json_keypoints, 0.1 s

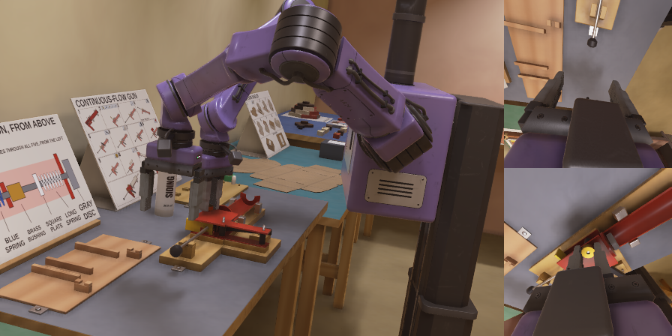R 429 -93 77, -1 0 -100, -60 -80 0, 24. L 460 210 145, -1 -1 -100, -98 19 0, 87. Base. Camera 228 1367 492, 7 -98 -21, -99 -10 12
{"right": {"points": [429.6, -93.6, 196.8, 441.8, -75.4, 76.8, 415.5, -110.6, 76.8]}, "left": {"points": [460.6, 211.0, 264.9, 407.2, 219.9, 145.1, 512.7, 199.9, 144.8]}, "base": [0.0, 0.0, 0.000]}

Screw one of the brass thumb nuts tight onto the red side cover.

{"right": {"points": [429.3, -93.5, 196.7, 447.7, -87.0, 76.7, 411.3, -99.9, 76.7]}, "left": {"points": [461.2, 211.1, 264.9, 407.8, 220.0, 145.1, 513.3, 200.0, 144.8]}, "base": [0.1, 0.0, 0.000]}
